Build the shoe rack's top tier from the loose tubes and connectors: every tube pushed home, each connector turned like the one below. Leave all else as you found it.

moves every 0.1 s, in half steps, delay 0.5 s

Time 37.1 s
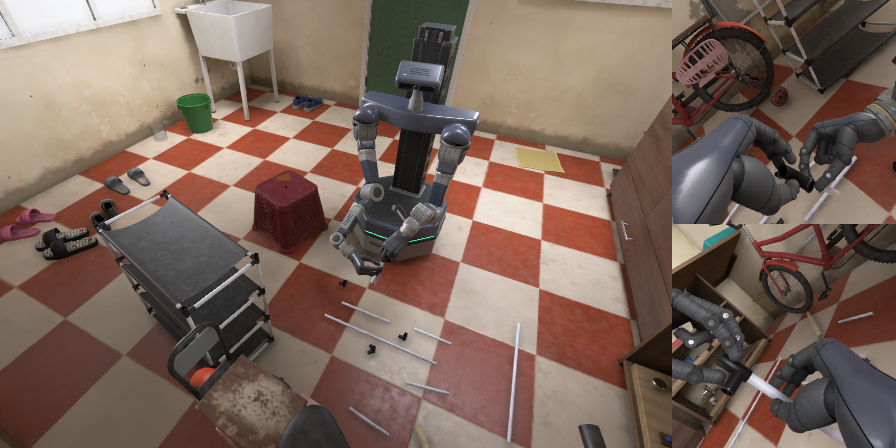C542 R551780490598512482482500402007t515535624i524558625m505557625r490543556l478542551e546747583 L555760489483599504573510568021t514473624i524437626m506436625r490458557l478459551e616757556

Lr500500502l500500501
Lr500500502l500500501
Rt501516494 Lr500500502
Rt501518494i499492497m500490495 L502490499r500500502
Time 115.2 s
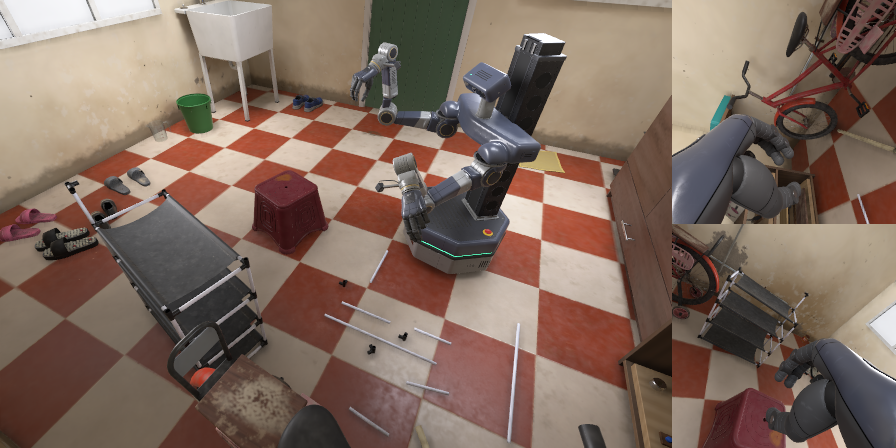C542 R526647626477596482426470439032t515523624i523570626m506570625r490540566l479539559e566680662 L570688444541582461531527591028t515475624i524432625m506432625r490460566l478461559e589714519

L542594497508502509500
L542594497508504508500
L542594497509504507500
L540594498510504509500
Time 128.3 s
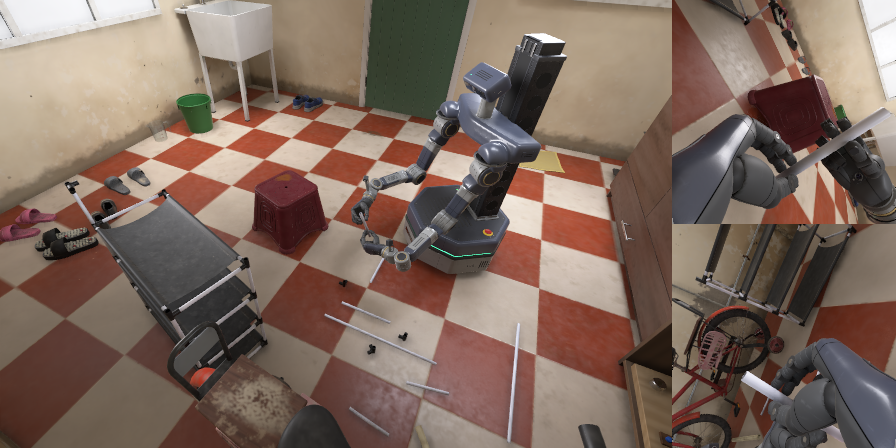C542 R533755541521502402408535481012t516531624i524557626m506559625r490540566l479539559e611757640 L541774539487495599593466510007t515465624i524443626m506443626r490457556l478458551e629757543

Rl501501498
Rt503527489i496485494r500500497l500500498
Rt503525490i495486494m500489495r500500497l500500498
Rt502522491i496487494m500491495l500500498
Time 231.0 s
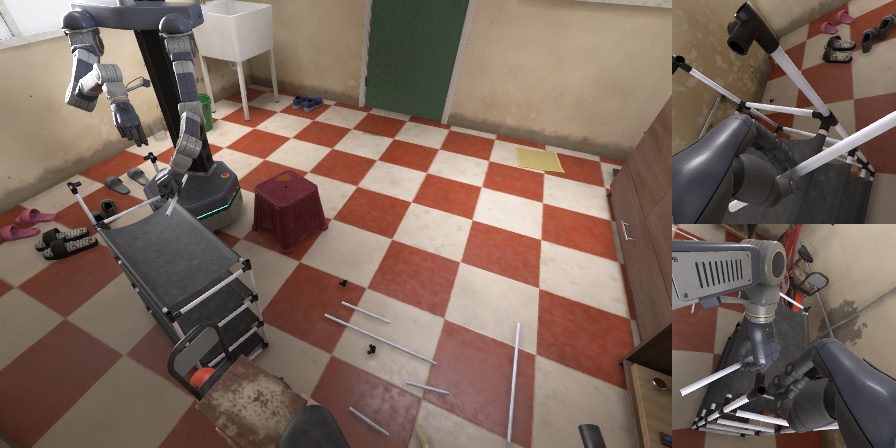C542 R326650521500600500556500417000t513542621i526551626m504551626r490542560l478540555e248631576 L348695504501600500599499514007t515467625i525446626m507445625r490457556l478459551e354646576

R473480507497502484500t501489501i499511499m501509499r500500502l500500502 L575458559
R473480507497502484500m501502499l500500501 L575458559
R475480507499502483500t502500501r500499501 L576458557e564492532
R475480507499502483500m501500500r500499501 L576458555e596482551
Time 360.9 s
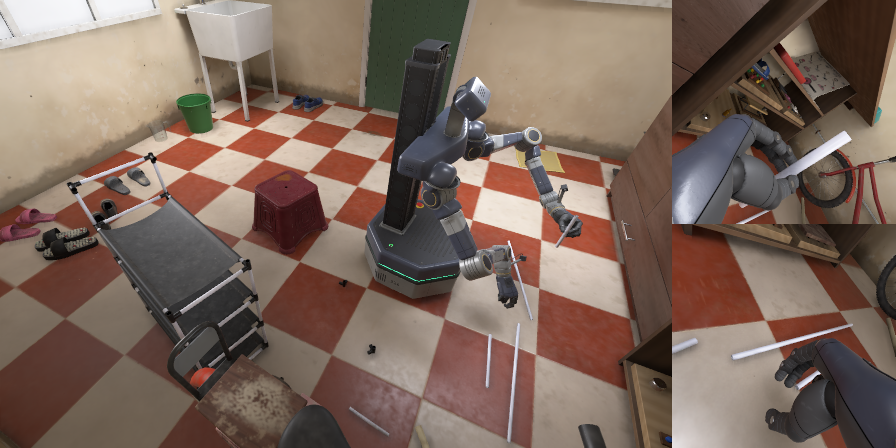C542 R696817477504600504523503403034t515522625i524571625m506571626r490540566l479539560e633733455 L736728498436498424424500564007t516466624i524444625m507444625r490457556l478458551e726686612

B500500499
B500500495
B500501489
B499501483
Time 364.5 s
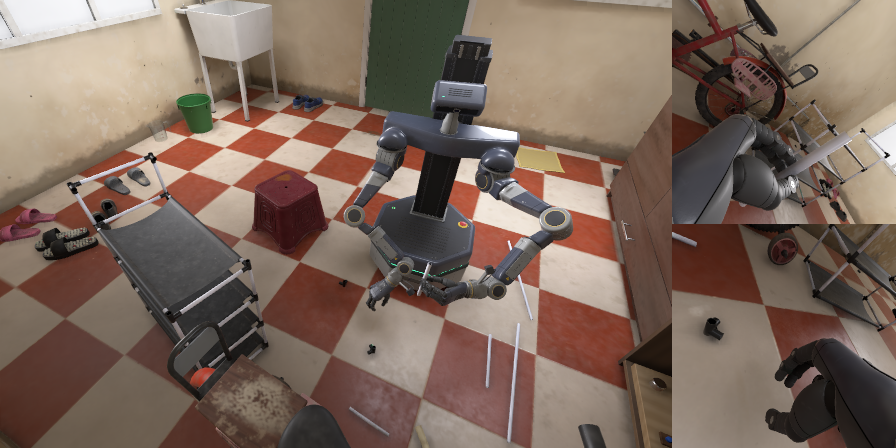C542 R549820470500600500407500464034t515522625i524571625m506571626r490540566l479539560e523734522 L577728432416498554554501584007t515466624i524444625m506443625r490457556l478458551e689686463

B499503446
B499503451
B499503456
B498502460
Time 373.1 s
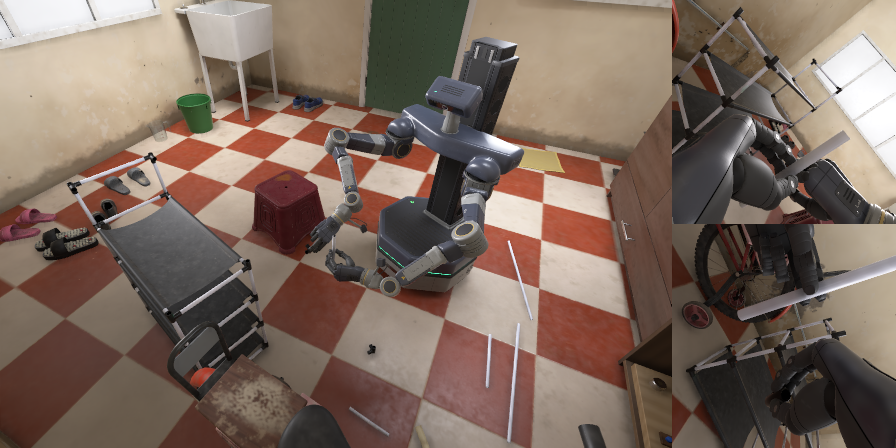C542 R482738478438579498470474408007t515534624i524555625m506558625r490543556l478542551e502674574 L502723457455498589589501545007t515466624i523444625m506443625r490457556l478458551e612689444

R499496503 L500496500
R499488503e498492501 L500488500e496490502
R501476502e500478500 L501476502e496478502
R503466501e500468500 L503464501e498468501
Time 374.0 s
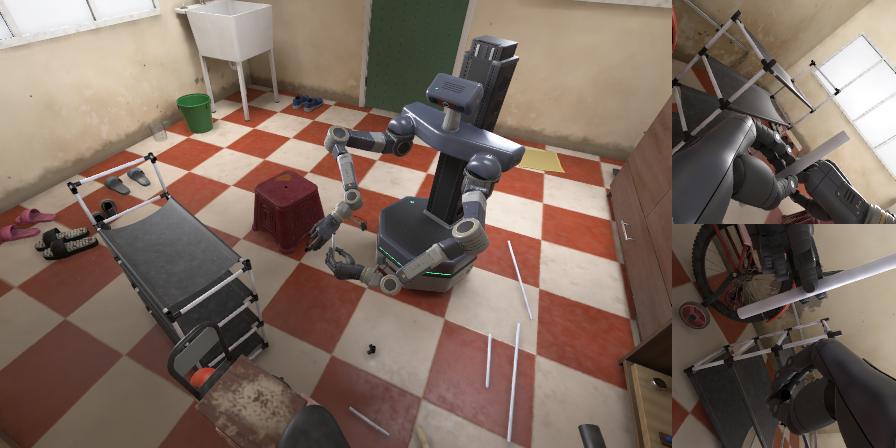C542 R482735478438579497470473408007t515534624i524554625m507559625r490543556l478542551e502671575 L501720457454498589589501546007t515466624i523444625m506443625r490457556l478458551e612686444

R501462502e500466500 L501464502e496468502
R501466502e499470498 L501468502e496470502
R500464500e499466498 L501464502e496466502
R500460500e499462498 L501458502e498462501
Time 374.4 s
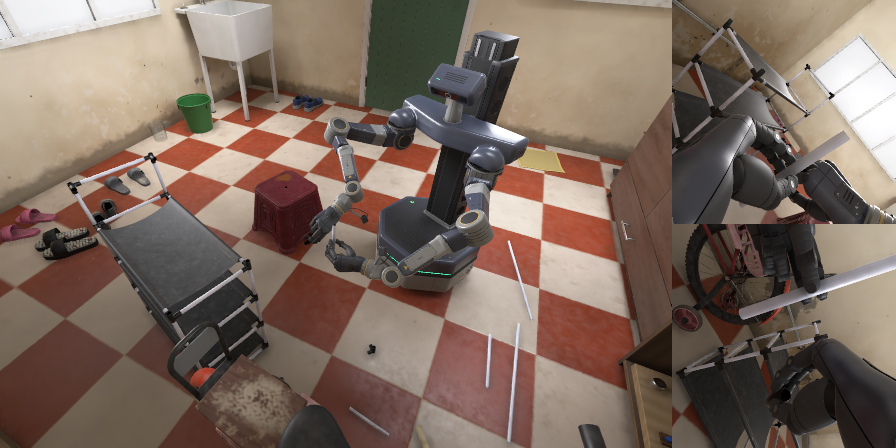C542 R482725478438579497470473408007t515534624i524554625m507559625r490543556l478542551e502662575 L501709457455498589589501546007t515466624i523444625m506443625r490457556l478458551e612676444

R501456502e500460500 L501456502e498460501
R501460502e500462500 L502460499e498464501
R501460502e500464500 L501460502e498464501
R502462499e499466498 L501462502e496466502
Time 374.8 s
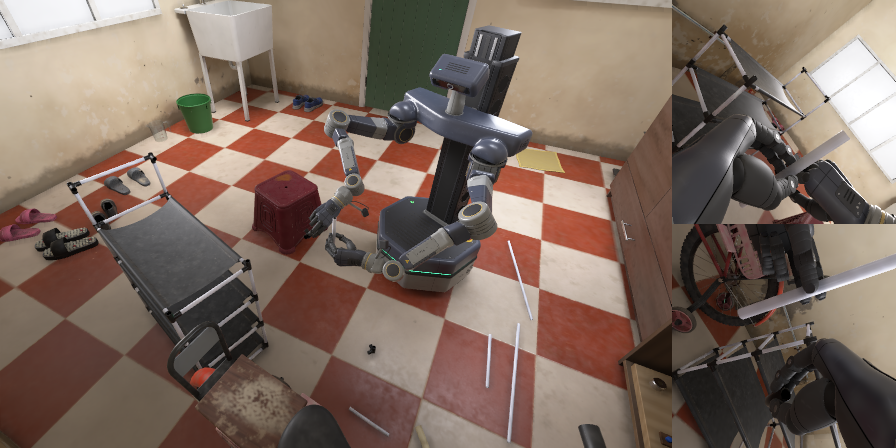C542 R482718478438579497470473408007t515534624i524554625m507559625r490543556l478542551e502654575 L502702457454498589589501546007t515466624i523444625m506443625r490457556l478458551e612668444

R501458502e499462498 L501458502e496462502
R501454502e500458500 L501454502e498458501
R501458502e500460500 L501458502e498462501
R501460502e499462498 L503460501e496464502
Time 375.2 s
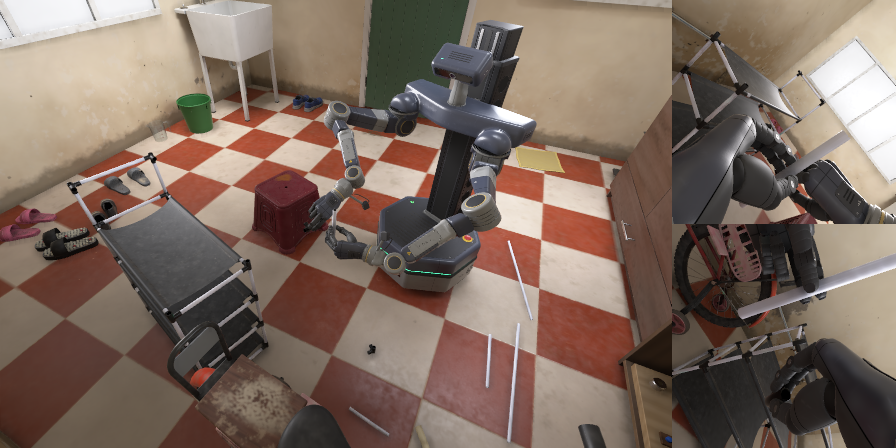C542 R482709478438579497470473408007t515534624i524554625m507559625r490543556l478542551e502645575 L502693457455498589589501545007t515466624i523444625m506443625r490457556l478458551e612660444

R500464500e499464498 L502464499e496464502
R501472502i498496498m499490495e500470496 L500472500t502479492e494472502
R503486501e500482496 L501484502e494486502
hold
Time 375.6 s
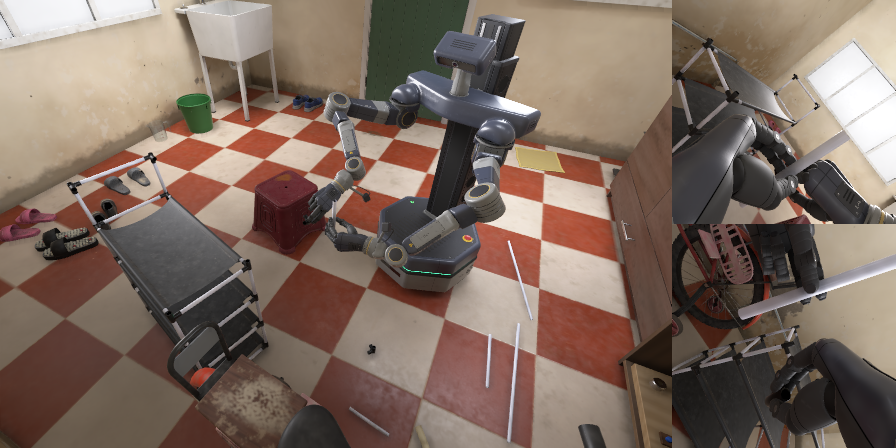C542 R482699478438579497470473408007t515534624i524554625m507559625r490543556l478542551e502636575 L501683457455498589589501546007t515466624i523444625m506443625r490457556l478458551e612651444

hold
hold
hold
R501496502
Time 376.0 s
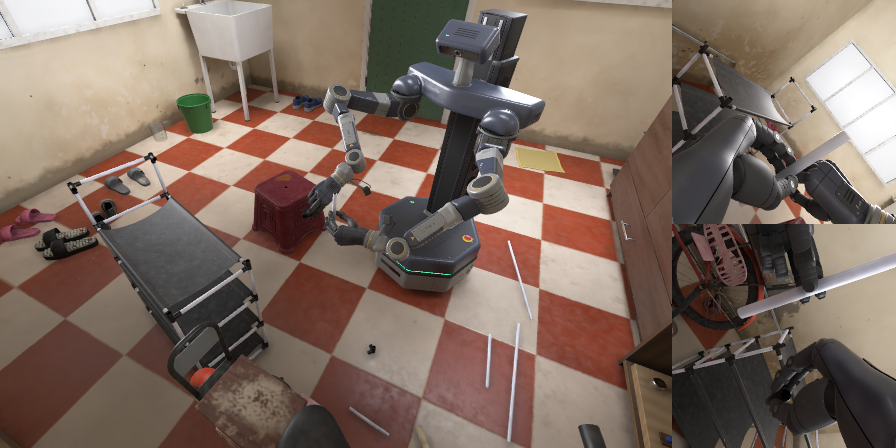C542 R482692478438579498470473408007t515534624i524554625m507559625r490543556l478542551e502628575 L501676457454498589589501546007t515466624i523444625m506443625r490457556l478458551e612643444

B502500500
B508498499
B517496499
B527494499
B536492498
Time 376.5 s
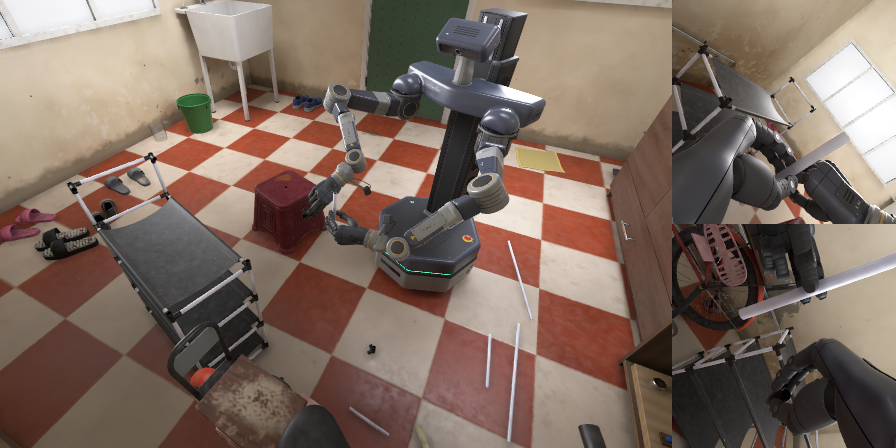C542 R482692478438579497470473408008t515534624i523555625m506558625r490543556l478542551e502628574 L502676457455498589589501545007t514466624i523444625m506443625r490457556l478458551e612642444

B544490498
B549489498
B553488497
B556488497
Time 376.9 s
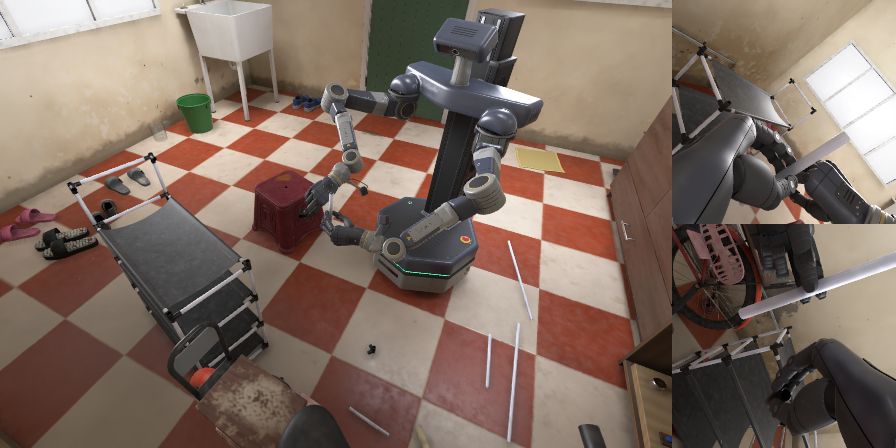C542 R478692476438579497470473409008t515534624i523555625m506558625r490543556l478542551e499628573 L497676455455498589589501545007t514466624i523444625m506443625r490457556l478458551e609642443

B557487497
B556487497
B553488497
B549489498
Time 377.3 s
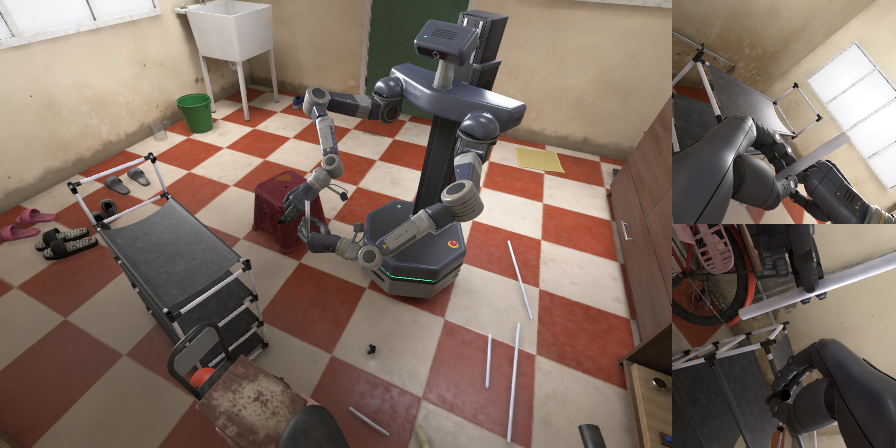C542 R459692468438579498469474409008t515534624i523555625m506558625r490543556l478542551e482628565 L478676447455498589589501545007t514466624i523444625m506443625r490457556l478458551e591642434

B544490498
Li498511496m500510495 B537492498
B528494498
B519496499
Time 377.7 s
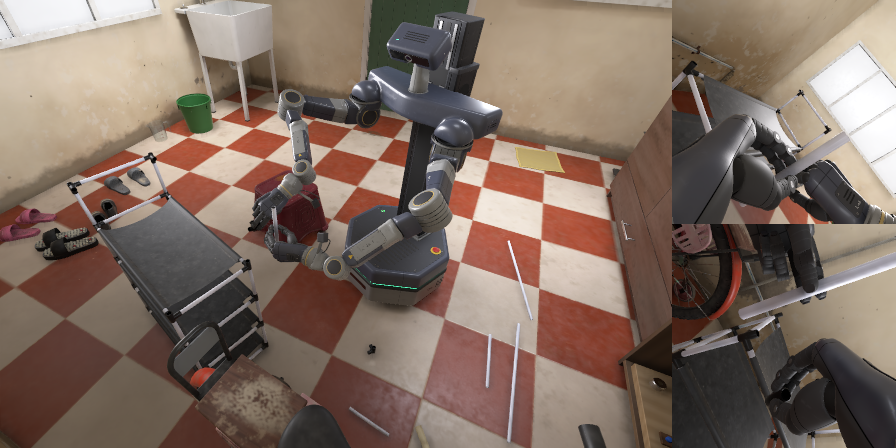C542 R435692459438579499468473409008t515534624i523555625m506558625r490543556l478542551e459628556 L454676437456498590590501544007t514466624i523444625m506443625r490457556l478458551e567642424

B510498500
Lt502480493
hold
L501498502
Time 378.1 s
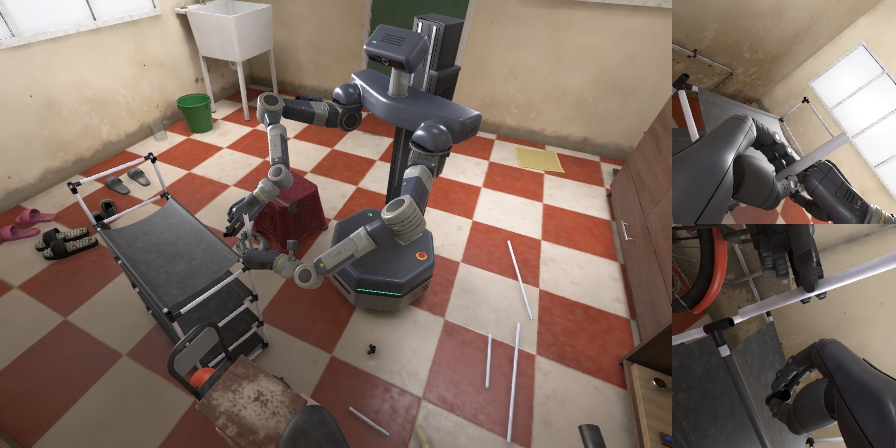C542 R419692452439579499468474409008t515534624i523555625m506558625r490543556l478542551e441627548 L438676430457498590590501543007t514466624i523444625m506443625r490457556l478458551e548642415

hold
Lt502481493m499509496
hold
Lt502482493i499510496
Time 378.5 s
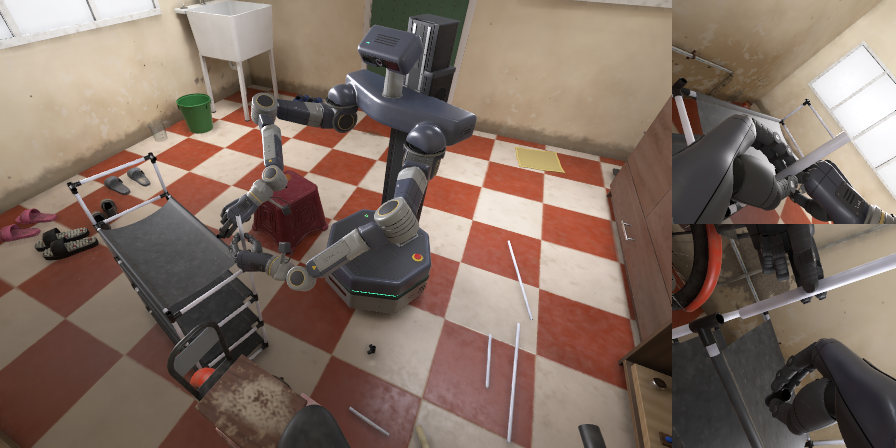C542 R414692450438579499468473409008t515534624i523555625m506558625r490543556l478542551e436627546 L433676428457498590590501543007t514466624i523444625m506443625r490457556l478458551e543642412

hold
hold
L500516500498500496500
L497530499498500494500t502480493i497510496m500510495
L498530501
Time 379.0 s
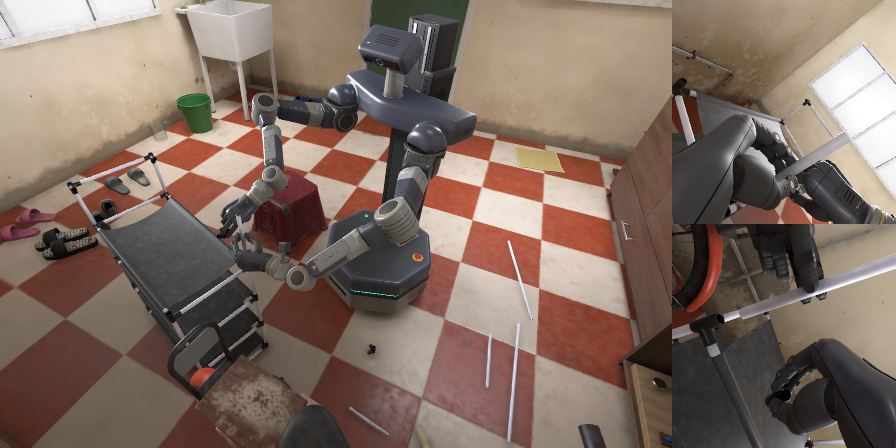C542 R414692450438579499468473409008t515534624i523555625m506558625r490543556l478542551e436628546 L433676428457498590590501543007t514466624i523444625m506443625r490457556l478458551e543642413

L501520502
L503508501
Rt499515495i499496499m499490495
hold
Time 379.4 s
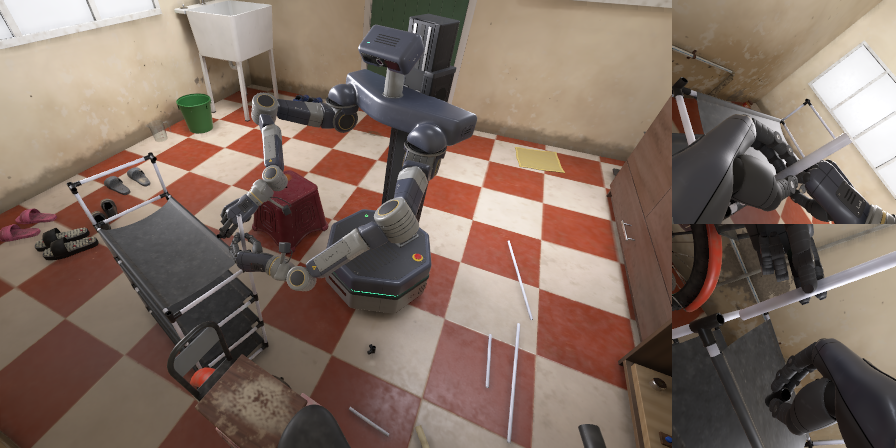C542 R414692450438579499468473409008t515534624i523555625m506558625r490543556l478542551e436628546 L433676428457498590590501543007t514466624i524444625m506443625r490457556l478458551e543643413

L501498502
hold
hold
L502498504
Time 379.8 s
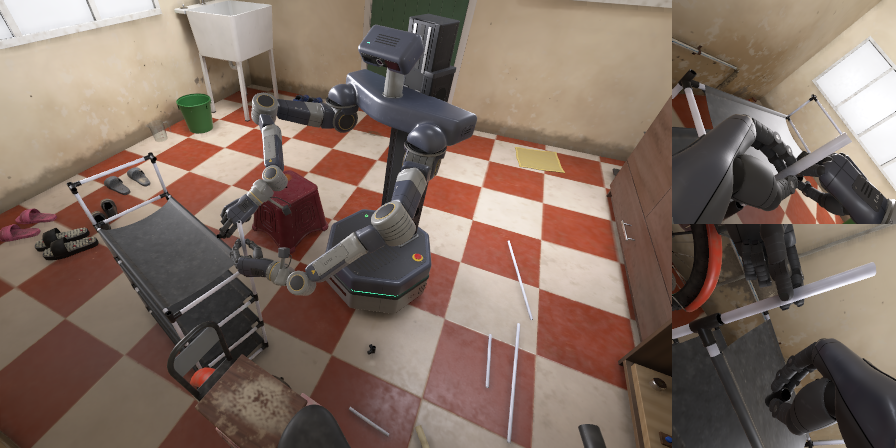C542 R414692450438579499468473409008t515534624i523555625m506558625r490543556l478542551e436628546 L432683428457500590590499543007t514466624i524444625m506443625r490457556l478458551e541646413

hold
hold
hold
L503500501
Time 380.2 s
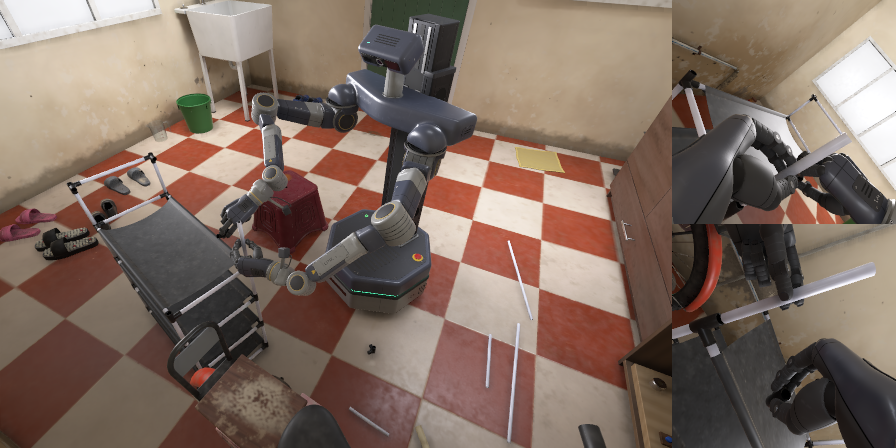C542 R414692450438579499468473409007t515534624i523555625m505558625r490543556l478542551e436627546 L432683428457500590590499543007t514466624i524444625m506443625r490457556l478458551e541646413

L504500500
L504500500t503480493
hold
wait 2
L501500502
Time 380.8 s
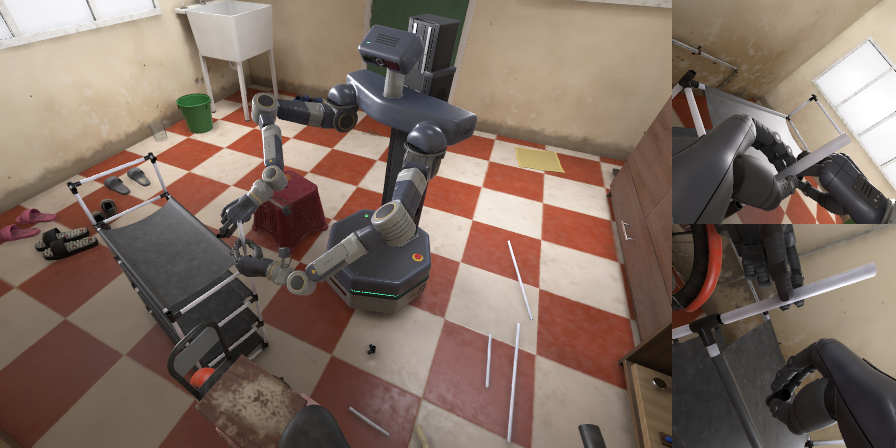C542 R414692450438579499468473409007t515534624i523555625m505558625r490543556l478542551e436627546 L433683428457500590590499543007t514466624i524444625m506443625r490457556l478458551e542646413

L501502502
L501504502
L501504502
L501504502
L501504502
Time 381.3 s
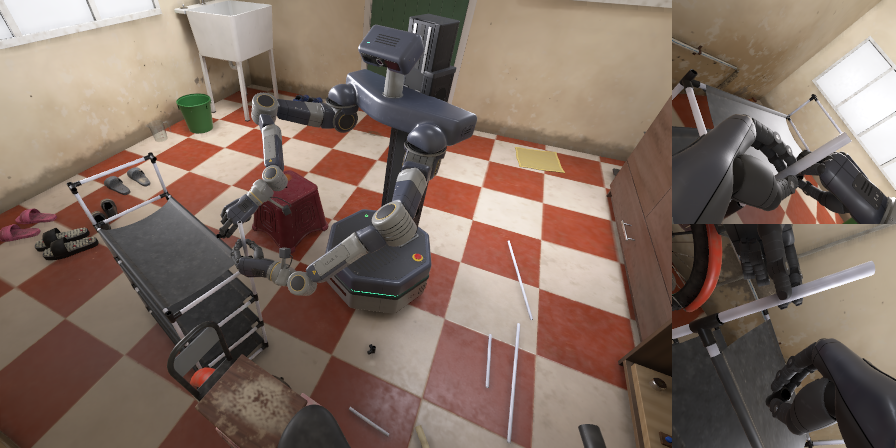C542 R414692450438579499468473409007t515534624i523555625m505558625r490543556l478542551e436627546 L433683428457500590590499543007t515466624i524444625m506443625r490457556l478458551e542646413

Le500516500
L501502502
L502502499
hold
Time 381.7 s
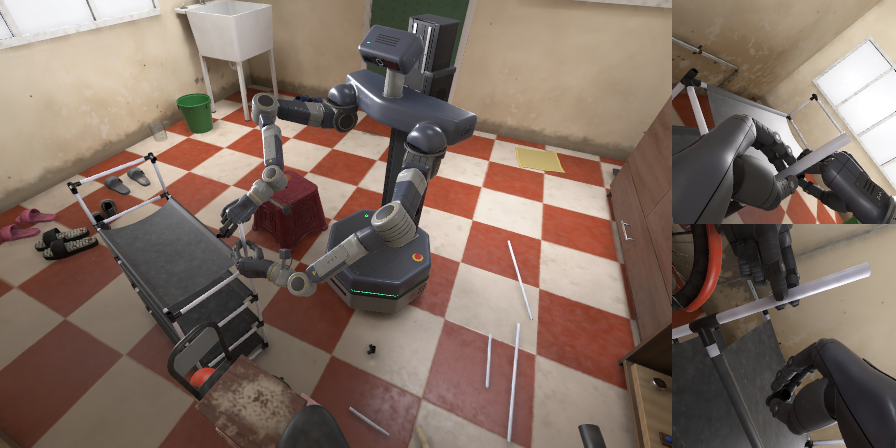C542 R414692450438579499468473409007t515534624i523555625m505558625r490543556l478542551e436627546 L433684428457500590590499543007t515466624i524444625m506443625r490457556l478458551e542647413

hold
hold
Rt498514495i499495498 L501502502
L501506502
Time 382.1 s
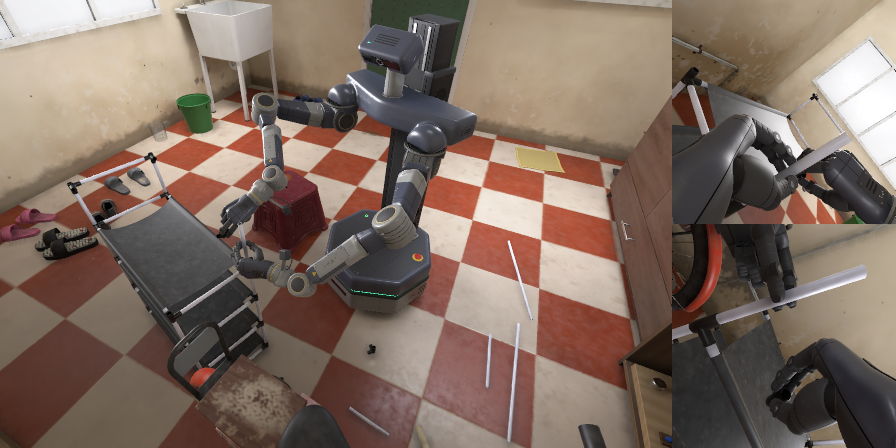C542 R414692450438579499468473409007t515534624i523555625m505558625r490543556l478542551e436627546 L433685428457500590590499543007t515466624i524444625m506443625r490457556l478458551e542648413

L501506502
L501506502
L501508502
L501510502
L501510502
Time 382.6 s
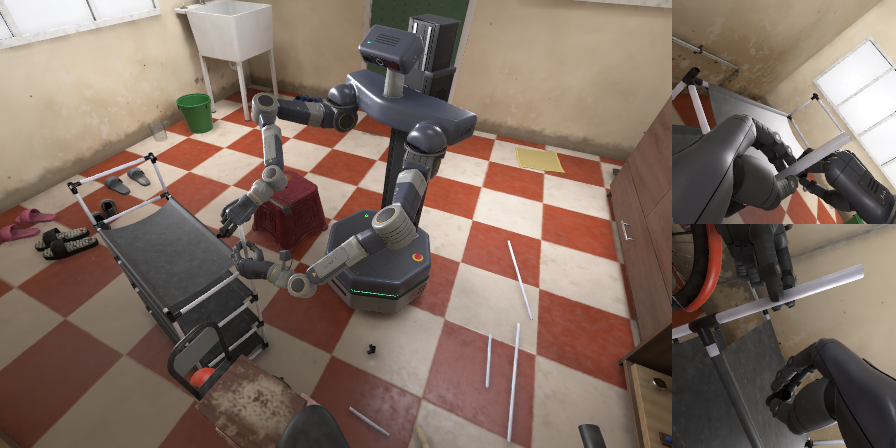C542 R414692450438579499468473409007t515534624i523555625m505559625r490543556l478542551e436627546 L433685428457500590590499543007t515466624i524444625m506444625r490457556l478458551e542649413

L502512504
L502512504
L501512502
hold
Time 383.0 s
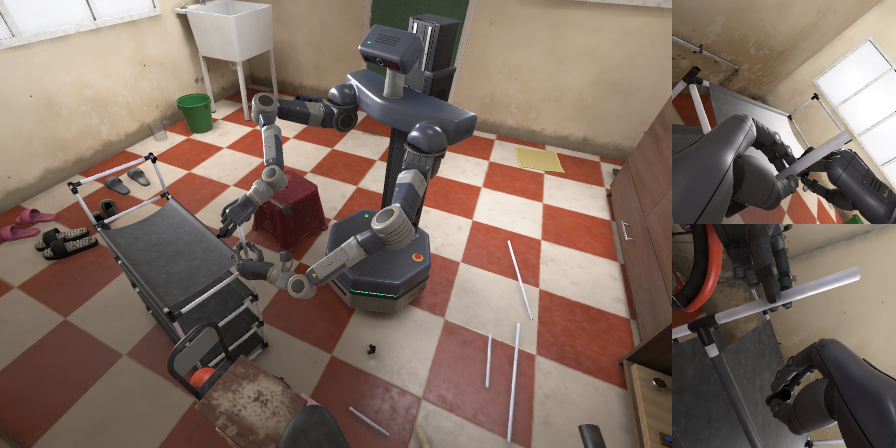C542 R414692450438579499468473409007t514534624i523554625m505559625r490543556l478542551e436627546 L433686428457500590590499543007t516466624i524444625m506444625r490457556l478458551e542650414

hold
hold
R513464484500500485500
R524430466499502472500
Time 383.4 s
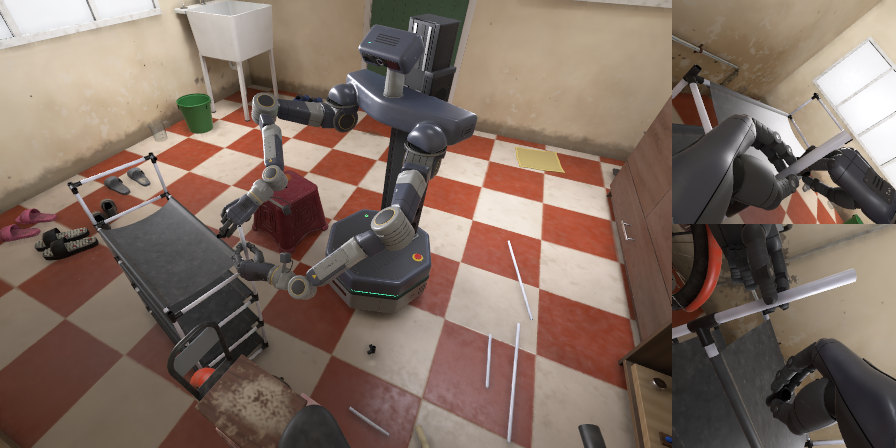C542 R414692450438579499468473409007t514534624i523554625m505559625r490543556l478542551e436628546 L433687428457499590590500543007t516466624i524444625m507443625r490457556l478458551e542651414

R532414458498502466500t500515494m500488494
R533416460498502466500t500514496m500489495e516466480
R533416460498502466500e517472478 Lt500481493
R533418460498500466500e516484471
R531422461498500464500e516492465
